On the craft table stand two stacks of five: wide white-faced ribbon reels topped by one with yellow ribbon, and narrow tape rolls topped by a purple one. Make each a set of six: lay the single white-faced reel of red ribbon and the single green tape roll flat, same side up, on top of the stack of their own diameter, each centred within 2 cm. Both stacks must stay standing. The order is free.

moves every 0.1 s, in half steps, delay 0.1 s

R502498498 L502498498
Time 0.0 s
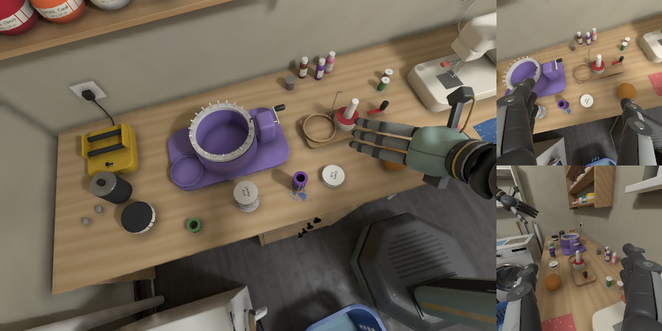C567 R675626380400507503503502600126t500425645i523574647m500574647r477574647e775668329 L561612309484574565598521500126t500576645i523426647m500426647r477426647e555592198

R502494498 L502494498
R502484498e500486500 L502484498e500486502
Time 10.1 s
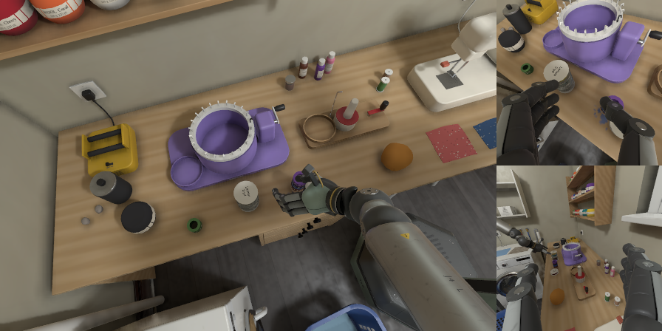C567 R674593380400507503503502600126t500425645i523574647m500574647r477574647e775635329 L512664298444572540570516569064t500542645i523461647m500461647r477461647e548557211

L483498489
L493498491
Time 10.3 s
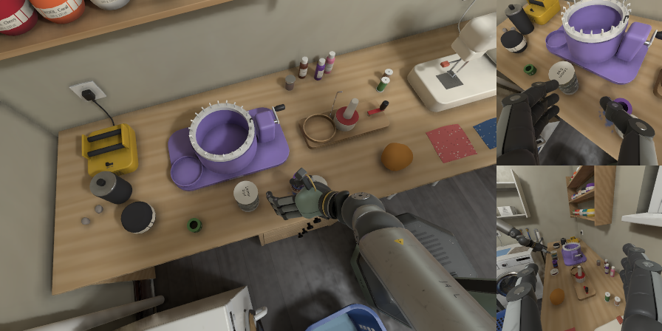C567 R674593380400507503503502600126t500425645i523574647m500574647r477574647e775635329 L510664297444572540570516569064t500542645i523461647m500461647r477461647e548557210

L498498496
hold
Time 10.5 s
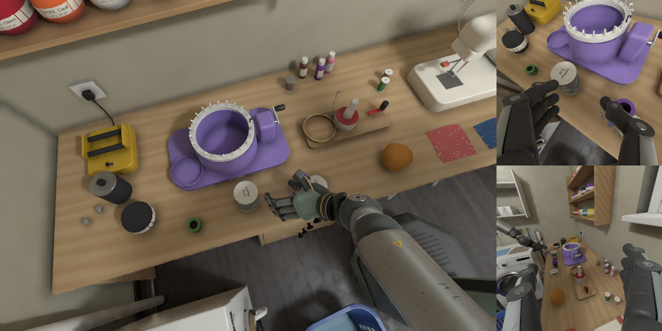C567 R674593380400507503503502600126t500425645i523574647m500574647r477574647e775635329 L510664297444572540570516569064t500542645i523461647m500461647r477461647e548557210

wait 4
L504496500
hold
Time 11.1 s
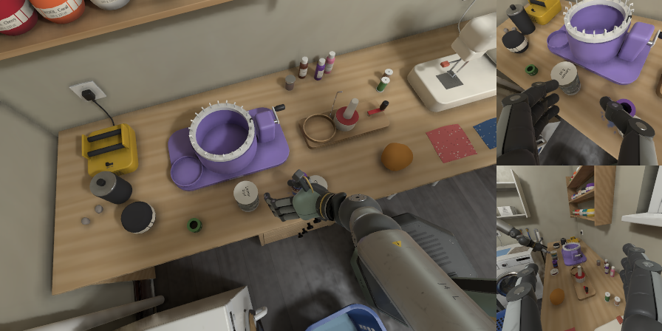C567 R674593380400507503503502600126t500425645i523574647m500574647r477574647e775635329 L510664297444572540570516570064t500542645i523461647m500461647r477461647e548557210

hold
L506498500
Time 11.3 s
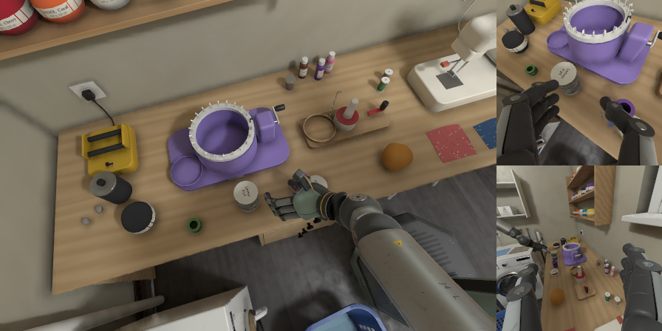C567 R674593380400507503503502600126t500425645i523574647m500574647r477574647e775635329 L510664297444572540570516570064t500542645i523461647m500461647r477461647e548557210

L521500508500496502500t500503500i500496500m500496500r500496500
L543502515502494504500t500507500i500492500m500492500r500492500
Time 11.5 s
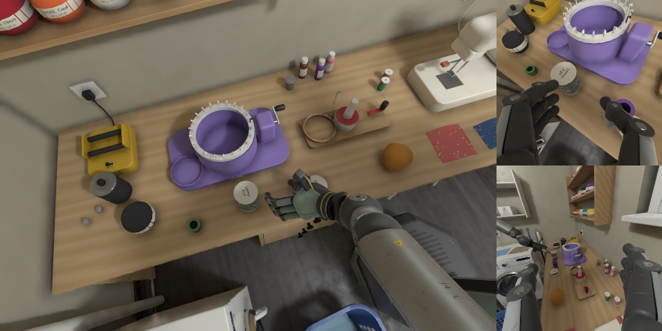C567 R674593380400507503503502600126t500425645i523574647m500574647r477574647e775635329 L510664297444572540570516570064t500542645i523461647m500461647r477461647e548557210

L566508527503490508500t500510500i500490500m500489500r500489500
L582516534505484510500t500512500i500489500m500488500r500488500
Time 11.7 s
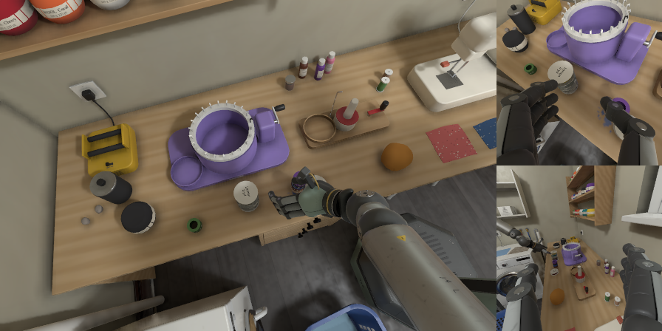C567 R674593380400507503503502600126t500425645i523574647m500574647r477574647e775635329 L514664299442571540568516571069t500544645i523457647m500458647r477458647e547558212

L589526539507480513500i500492500
L589534539507478515500
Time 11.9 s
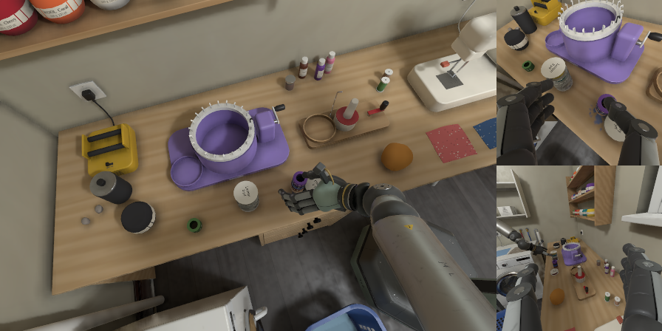C567 R675593380400507503503502600126t500425645i523574647m500574647r477574647e775635329 L525666303436567537562518576085t500552645i523449647m500449647r477449647e542568221

L582538533505480512500
L570536528505484510500
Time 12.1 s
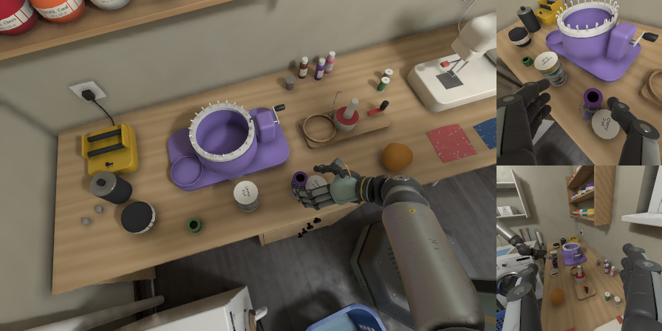C567 R675593380400507503503502600126t500425645i523574647m500574647r477574647e775635329 L532669307431564534557519580090t500554645i523447647m500446647r477447647e541573226

L558532523505486510500
L551530520505490508500
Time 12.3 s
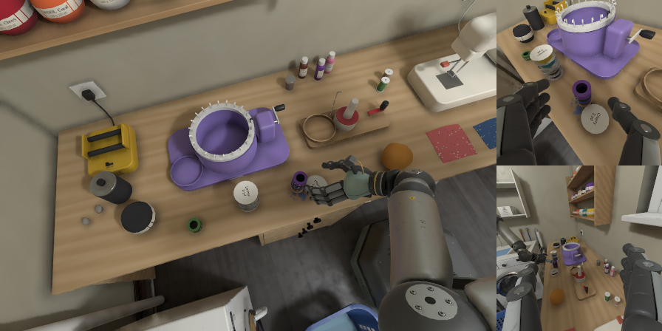C567 R674593380400507503503502600126t500425645i523574647m500574647r477574647e775635329 L541674311426560530550519585091t500555645i523447647m500446647r477446647e539586238

L539528511502492506500
L525518508
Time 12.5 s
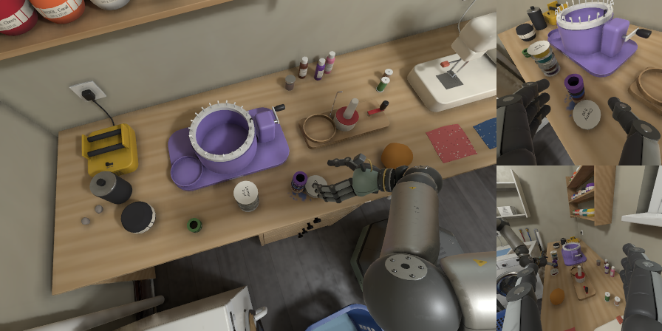C567 R675593380400507503503502600126t500425645i523574647m500574647r477574647e775635329 L546677313423557528546519587092t500555645i523446647m500446647r477446647e540592244

L516510503502498502500
L508504503502498500500
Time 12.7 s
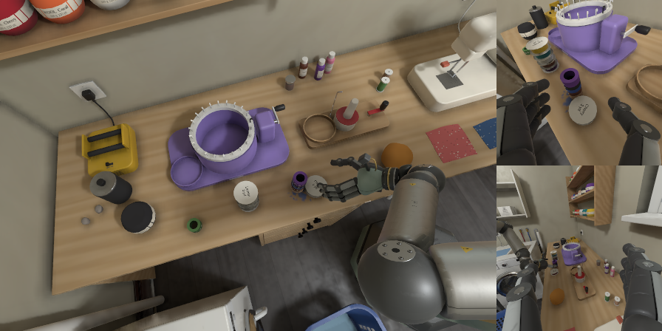C567 R675593380400507503503502600126t500425645i523574647m500574647r477574647e775635329 L548679313422556527545520587092t500555645i523446647m500446647r477446647e540595246

L506502500
hold
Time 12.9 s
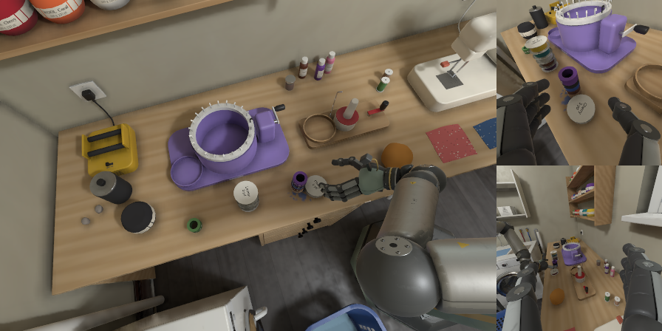C567 R675593380400507503503502600126t500425645i523574647m500574647r477574647e775635329 L549679314422556527544519588092t500555645i523446647m500446647r477446647e540595246

hold
hold
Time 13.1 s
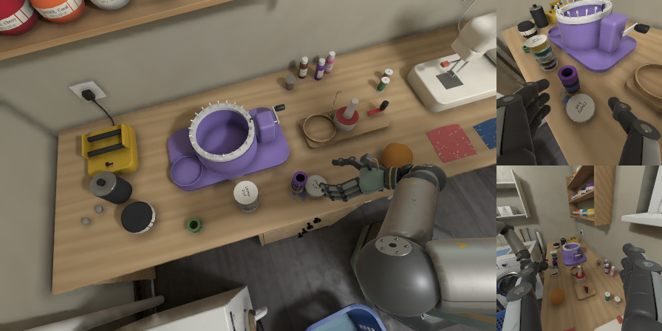C567 R675593380400507503503502600126t500425645i523574647m500574647r477574647e775635329 L549680314422556527544519588092t500555645i523446647m500446647r477446647e540596247

hold
L500498498
L498498498
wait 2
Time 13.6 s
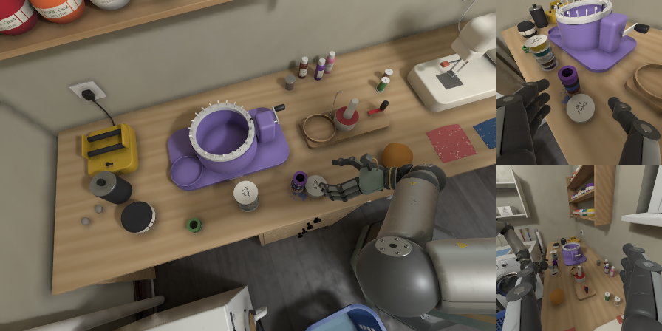C567 R675593380400507503503502600126t500425645i523574647m500574647r477574647e775635329 L548680314422556527544519588092t500555645i523446647m500446647r477446647e540595246

L500502498
L492520499500496502500
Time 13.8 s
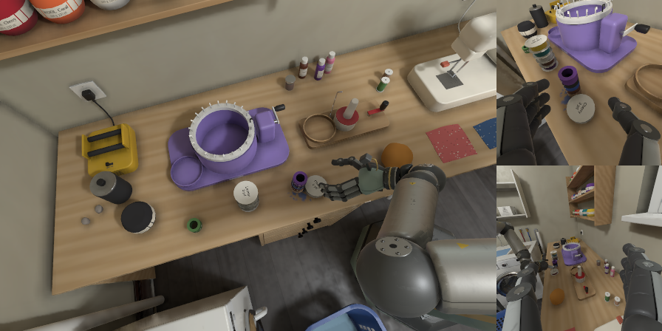C567 R675593380400507503503502600126t500425645i523574647m500574647r477574647e775635329 L548680314422556527544519588092t500555645i523446647m500446647r477446647e540595246

L482542501500490502500
L476560502500484500500
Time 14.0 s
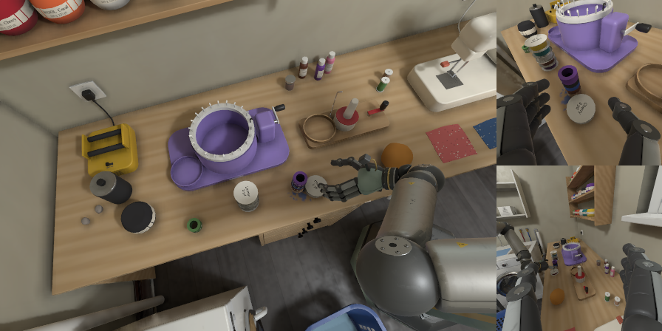C567 R675593380400507503503502600126t500425645i523574647m500574647r477574647e775635329 L547683314421556525542520589092t500555645i523446647m500446647r477446647e541598248

L476570502502482500500
L482564501502486500500
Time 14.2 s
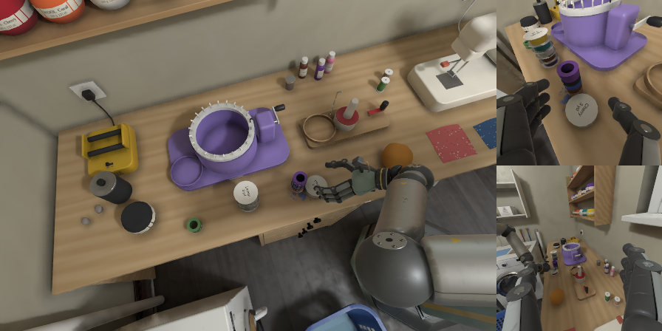C567 R675593380400507503503502600126t500425645i523574647m500574647r477574647e775635329 L544690314419556520536519591092t500555645i523446647m500446647r477446647e543604250

L488552501
L494536500500498500500
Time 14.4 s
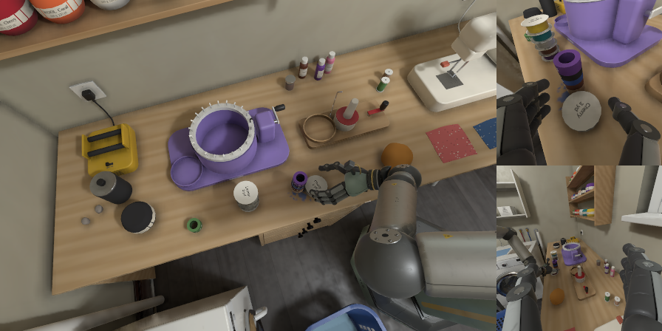C567 R675593380400507503503502600126t500425645i523574647m500574647r477574647e775635329 L542697314419556516532519593092t500555645i523446647m500446647r477446647e545607252

L498522500
L498514500
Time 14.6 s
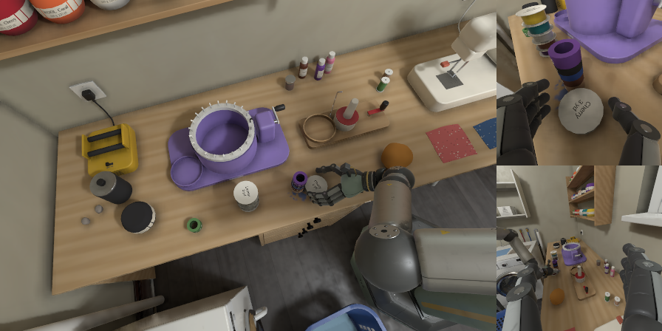C567 R675593380400507503503502600126t500425645i523574647m500574647r477574647e775635329 L542700315418555516531519593092t500555645i523446647m500446647r477446647e545608253

L500508498
L500502498
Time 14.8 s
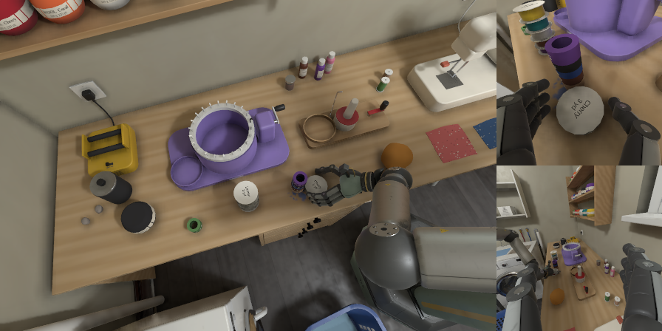C567 R675593380400507503503502600126t500425645i523574647m500574647r477574647e775635329 L541702315418556516531519593092t500555645i523446647m500446647r477446647e545609253

hold
hold
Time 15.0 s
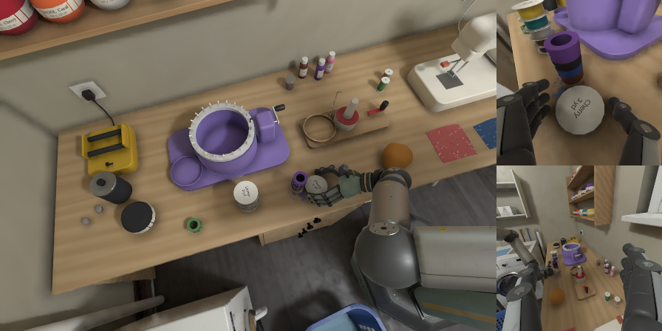C567 R675593380400507503503502600126t500425645i523574647m500574647r477574647e775635329 L541702315418556516531519593092t500555645i523447647m500446647r477446647e545609254

hold
Lt500495500i500503500m500503500r500502500
Lt500492500i500506500m500506500r500506500
Lt500489500i500509500m500510500r500509500
Lt500491500i500511500m500511500r500511500
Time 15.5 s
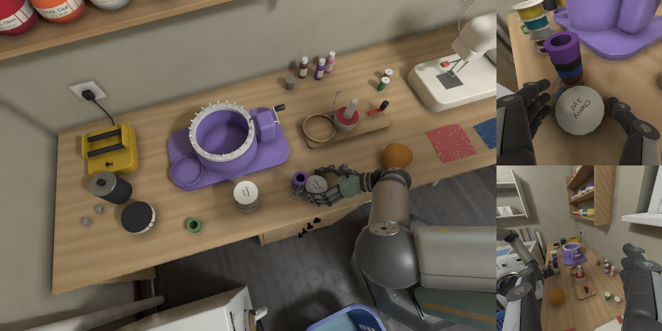C567 R675593380400507503503502600126t500425645i523574647m500574647r477574647e775635329 L541702315418556516531519593084t500551645i523450647m500450647r477449647e545609253

Lt500493500i500504500m500505500r500510500
Lt500495500i500505500m500505500r500504500
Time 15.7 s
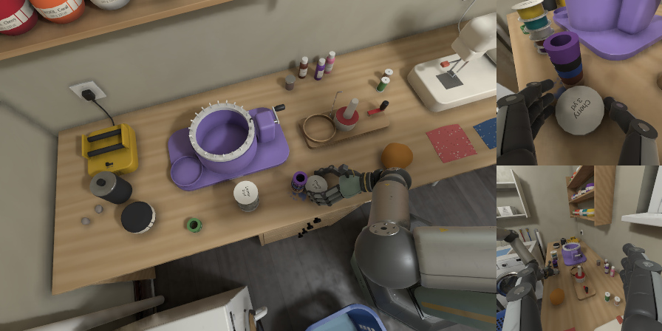C567 R675593380400507503503502600126t500425645i523574647m500574647r477574647e775635329 L541702315418556516531519593072t500545645i523456647m500456647r477456647e545609253

Lt500504500i500501500m500501500r500499500
Lt500502500i500502500m500502500r500501500
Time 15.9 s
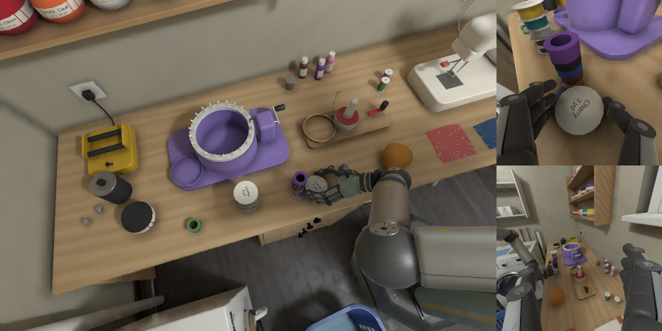C567 R675593380400507503503502600126t500425645i523574647m500574647r477574647e775635329 L541702315418556516531519593069t500544645i523458647m500458647r477457647e545609253

Lt500498500i500504500m500504500r500504500
Lt500490499i500508499m500508499r500509499
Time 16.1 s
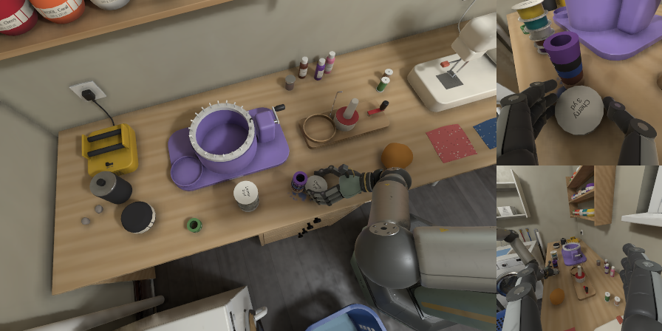C567 R675593380400507503503502600126t500425645i523574647m500574647r477574647e775635329 L541702315418556516531519593070t500546645i523459647m500459647r477458647e545609253

L504492498i500508499
L510482497t500490499i500507499m500507499r500510499
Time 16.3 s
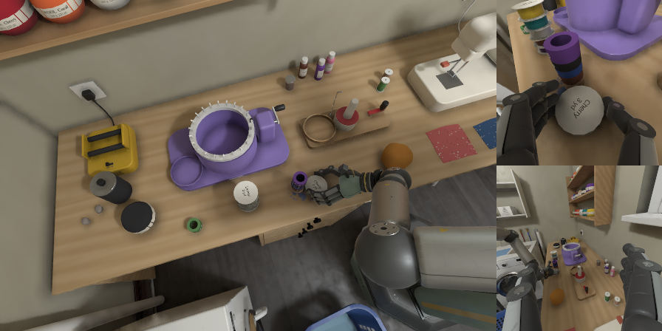C567 R675593380400507503503502600126t500425645i523574647m500574647r477574647e775635329 L541702315418556516531519593063t500544645i523463646m500463646r477459647e545609253

L514466497i500505500m500505500
L518448497t500495500i500502500m500503500r500510499e493484485
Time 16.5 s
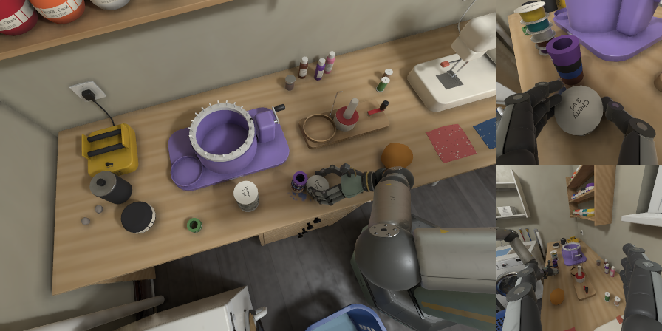C567 R675593380400507503503502600126t500425645i523574647m500574647r477574647e775635329 L543699314419556516531519593058t500542645i523467646m500467646r477458647e545608252

L520428498t500497500m500500501r500509499e489476481
L522410498t500498500i500498500r500508499
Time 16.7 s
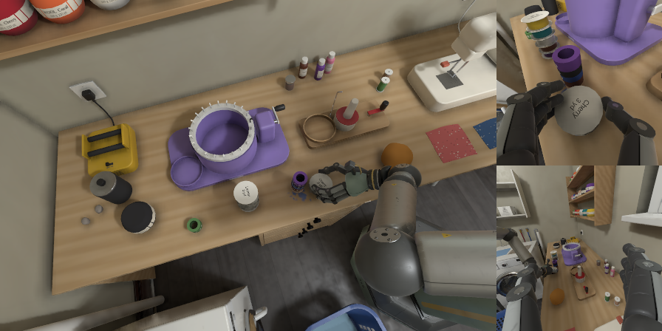C567 R675593380400507503503502600126t500425645i523574647m500574647r477574647e775635329 L544694314419556516532519593057t500543645i523468646m500468646r477458647e544607251

L518398495500504500500t500499500m500498501r500507500
L514392495500508500500t500499500m500498500
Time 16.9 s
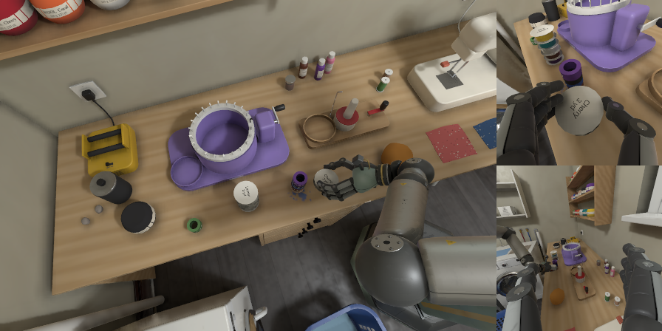C567 R675593380400507503503502600126t500425645i523574647m500574647r477574647e775636329 L547681314419556517533519593059t500544645i523467646m500467647r477459647e542601246

L495396488500510502500i500498501r500506500
L464410473500512502500
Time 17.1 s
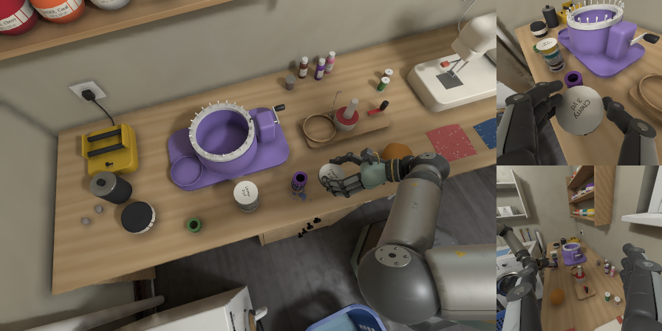C567 R675593380400507503503502600126t500425645i523574647m500574647r477574647e775636329 L548672314420556519535519592061t500545645i523467646m500466647r477459647e541598244

L433438463500514502500t500498500
L413472457502514502500
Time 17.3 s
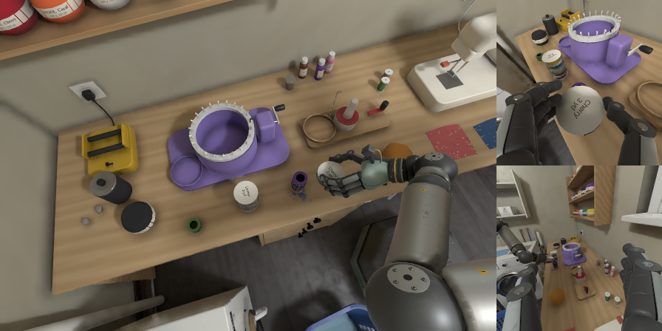C567 R675593380400507503503502600126t500425645i523574647m500574647r477574647e775636329 L540662309421556524541519589062t500545645i523465647m500466647r477459647e539584234

L417494461502512500500
L444502472500508500500
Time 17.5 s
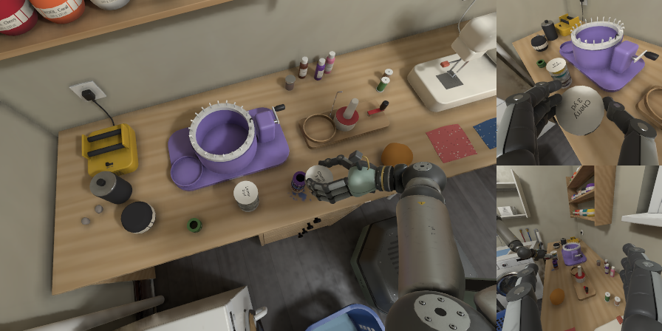C567 R675593380400507503503502600126t500425645i523574647m500574647r477574647e775636329 L532662306421555527544519588062t500545645i523465647m500465647r477459647e540578230

L465502481500506500500e503464490
L471504486500504500500e500466502
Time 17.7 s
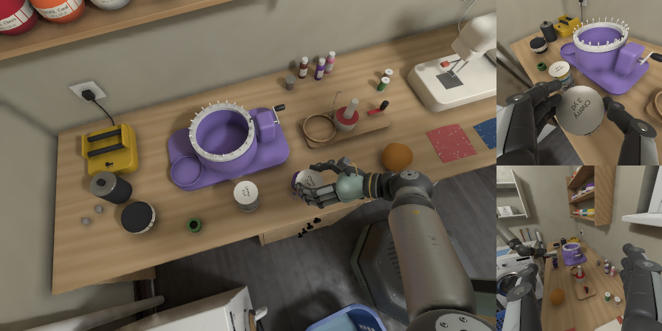C567 R674593380400507503503502600126t500425645i523574647m500574647r477574647e775636329 L527662304422556529546519587062t500545645i523465647m500465647r477459647e540572227

L473504486500504500500t500497500e502470506
L473502486500504500500
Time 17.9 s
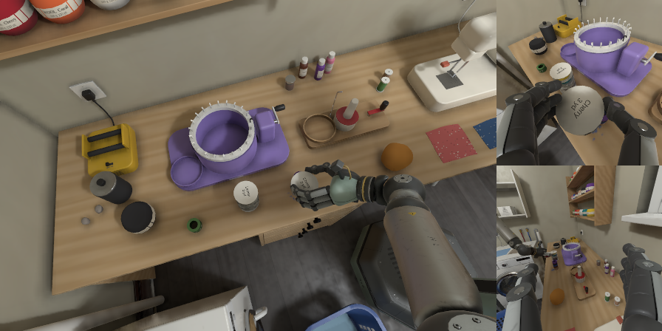C567 R675593380400507503503502600126t500425645i523574647m500574647r477574647e775635329 L524663303423556530547519586062t500545645i523465647m500465647r477459647e541568227

L467504481500504500500
L456504476500506502500
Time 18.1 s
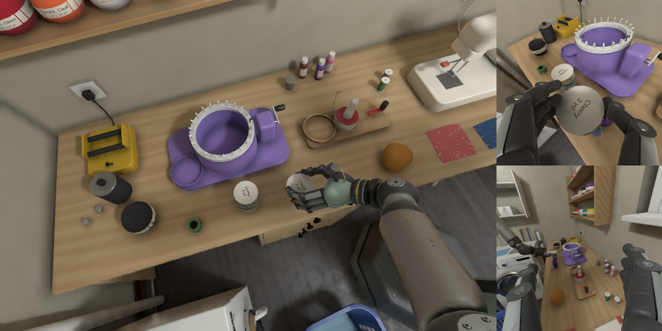C567 R675593380400507503503502600126t500425645i523574647m500574647r477574647e775636329 L519663301423556532549519585062t500545645i523465647m500465647r477459647e541563227

L454504476500506502500
L467504481500504500500
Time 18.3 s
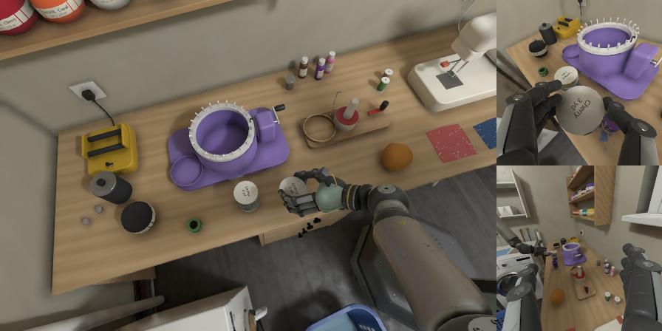C567 R675593380400507503503502600126t500425645i523574647m500574647r477574647e775636329 L514664298424555533551519584062t500545645i523465647m500465647r477459647e541561227

L481502488
L491500493
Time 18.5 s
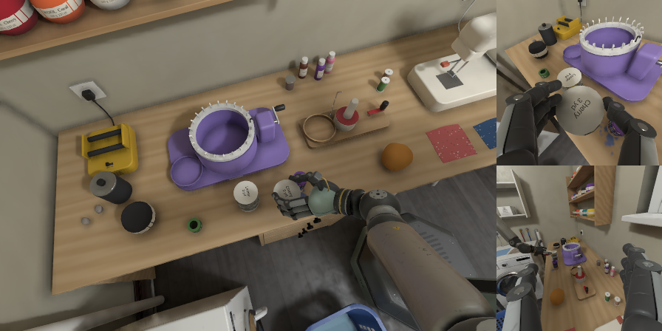C567 R674593380400507503503502600126t500425645i523574647m500574647r477574647e775636329 L512665297424556534551519584062t500545645i523465647m500465647r477459647e541560227

L496498496
hold
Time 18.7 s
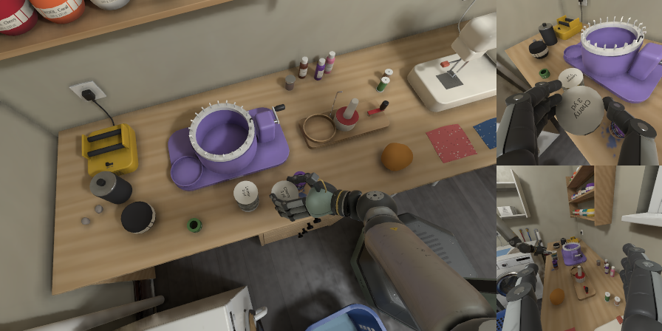C567 R674593380400507503503502600126t500425645i523574647m500574647r477574647e775636329 L511665297424556534551519584062t500545645i523465647m500465647r477459647e541559227

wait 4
L504498498
hold
hold
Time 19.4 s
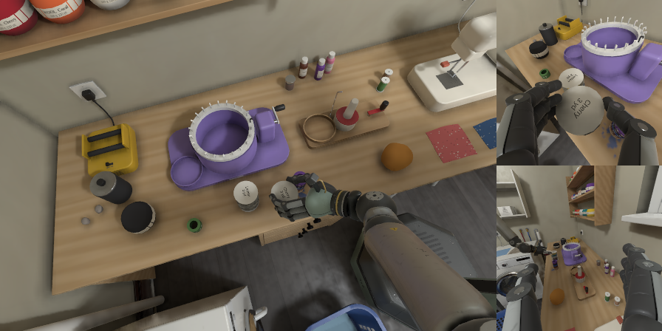C567 R674593380400507503503502600126t500425645i523574647m500574647r477574647e775636329 L511665297424556534551519584062t500545645i523465647m500465647r477459647e541559227

hold
L484498503
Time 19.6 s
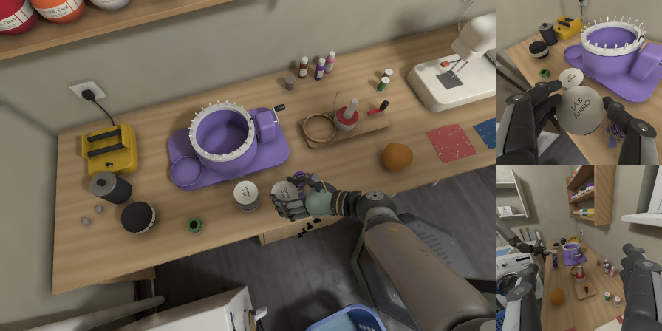C567 R674593380400507503503502600126t500425645i523574647m500574647r477574647e775636329 L511665297424556534551519584062t500545645i523465647m500465647r477459647e541559227

L461498507
L439498511
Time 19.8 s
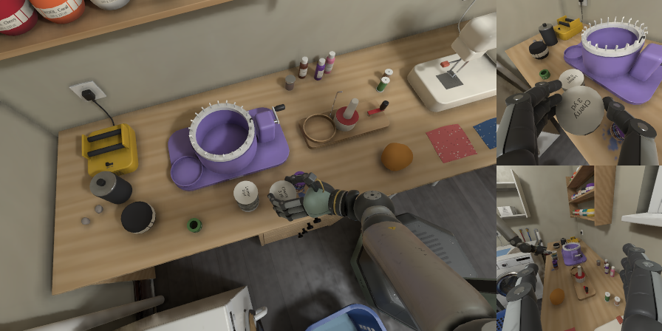C567 R675593380400507503503502600126t500425645i523574647m500574647r477574647e775636329 L507665298424556534551519584062t500545645i523465647m500465647r477459647e542559227

L429500512
L427504512
